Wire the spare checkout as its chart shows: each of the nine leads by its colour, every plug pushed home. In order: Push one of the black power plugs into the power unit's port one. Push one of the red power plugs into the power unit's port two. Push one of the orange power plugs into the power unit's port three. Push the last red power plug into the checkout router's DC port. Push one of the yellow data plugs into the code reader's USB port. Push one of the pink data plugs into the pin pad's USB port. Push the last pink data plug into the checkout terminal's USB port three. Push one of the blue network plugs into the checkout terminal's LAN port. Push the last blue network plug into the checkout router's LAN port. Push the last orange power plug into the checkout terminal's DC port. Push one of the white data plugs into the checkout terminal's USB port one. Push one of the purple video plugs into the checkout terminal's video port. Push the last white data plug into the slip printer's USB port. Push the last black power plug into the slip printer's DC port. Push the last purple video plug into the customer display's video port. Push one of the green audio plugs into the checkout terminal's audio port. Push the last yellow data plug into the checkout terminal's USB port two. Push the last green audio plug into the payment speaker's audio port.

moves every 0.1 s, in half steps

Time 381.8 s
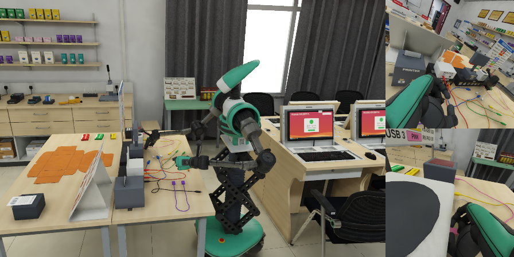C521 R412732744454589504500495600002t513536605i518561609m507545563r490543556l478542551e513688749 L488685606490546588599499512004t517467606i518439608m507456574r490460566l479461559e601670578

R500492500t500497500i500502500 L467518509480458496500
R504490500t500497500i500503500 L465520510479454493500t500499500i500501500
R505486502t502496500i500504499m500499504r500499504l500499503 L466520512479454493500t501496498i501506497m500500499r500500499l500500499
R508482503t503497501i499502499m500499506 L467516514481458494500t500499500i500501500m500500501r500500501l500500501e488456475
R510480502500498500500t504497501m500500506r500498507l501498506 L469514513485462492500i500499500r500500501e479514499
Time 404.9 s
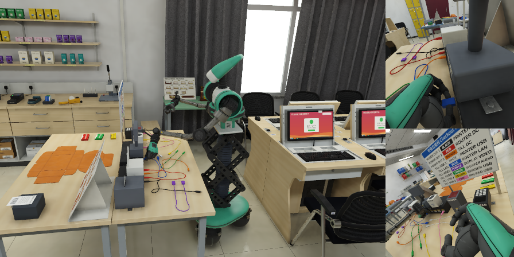C521 R455683828527541413405500470010t517530606i517565608m507543574r490540566l479539559e547683879 L421732694455588481468504595004t514466606i518441609m506455562r490456556l478458551e518688712

L482498495
Lt507473481i507527479
hold
L487498495
hold
Lt507474483i506526479
L489498496t504487493i503515492
L494498496t500501500i500501500
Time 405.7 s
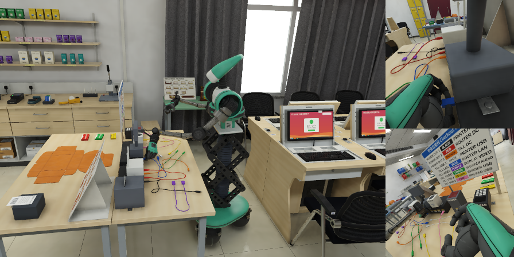C521 R455683828527540413405500470010t517530606i517565608m507543574r490540566l479539559e547683879 L421732694456588481467504594003t513466606i518440609m506455562r490456556l478458551e517687713

L496498497i499499500
L499496498t500502500i499498500
L502492499t501503500i500497500
L504488500t501504500i500497500
L510480502500502500500t502506500i499494499m500501505r500500503l500501501
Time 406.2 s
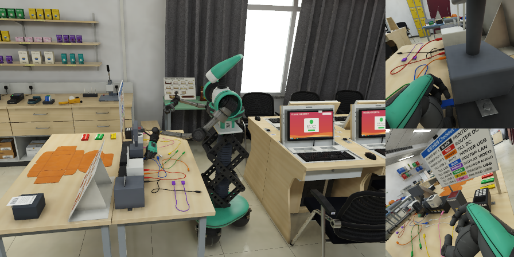C521 R455683828527540413405500470010t517530606i517565608m507543574r490540566l479539559e547683879 L421731694455587481467504594008t513469606i518437609m506455562r490456556l478458551e517688712

L518470505500504500500t503504500i500496499m500501506r500502506l501502505
L531458509500512500500t503502500m500500506r500504505l500502504
L545450516500524500500m500500506r500502505
L559452520500540500500m500500505r500500502l501502503e579542448
L563458525503556501500m500501504r500500502
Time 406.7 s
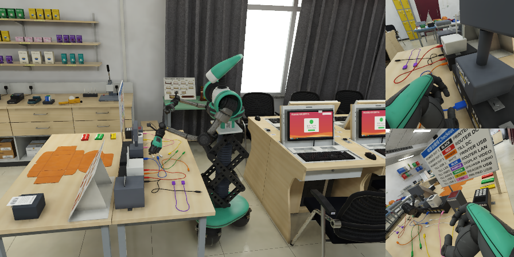C521 R455684828527540413405500470010t517530606i517565608m507543574r490540566l479539559e547683879 L430720697452587488484504599014t517473606i518433608m506456572r490459563l478461555e529695705

L557472526503566501500r500500502
L541488525503572501500m500500501l500500501
L525500524503574501500r500500502e575498426
L513508523503576501500l500499501e563486423
L508514521504576500500e550476425
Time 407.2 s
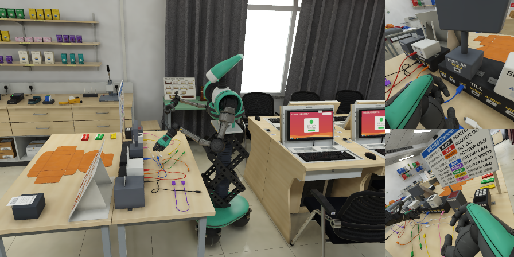C521 R455683828527540413405500470010t517530606i517565608m507543574r490540566l479539559e547683879 L439717705455587520545503589013t517473606i518433608m506456574r490459566l479462558e550698687

L505518520504576500500l500499501e538468426
L502516519504574500500e523460429
L502518519504572500500l500500501e510454433
L503524514504564500500
L503534510504552500500
